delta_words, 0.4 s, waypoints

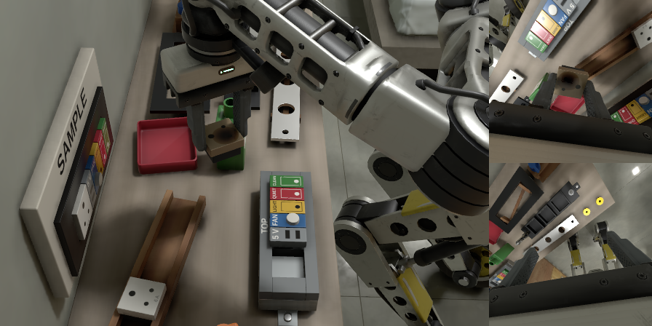R 58 363 941, 0 100 0, 48 0 88, 110. L -26 482 532, 1 100 0, -90 1 -44, 43. Base. Camera 627, 0 71 71, 100 -1 0

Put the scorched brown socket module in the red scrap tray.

R right 0 L left 10 up 3 away 15 ccw 4 close 10 B500500500
